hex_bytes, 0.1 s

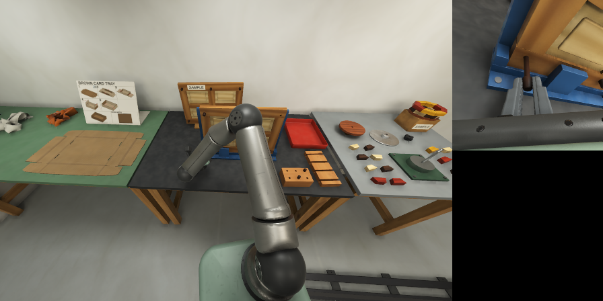R -107 643 566, 30 43 85, 86 -50 -5, 13. Base. Head -9 47. Camera 705, 0 73 68, 100 0 0

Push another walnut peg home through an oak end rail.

8337FE85E800800800FFF800800800800800
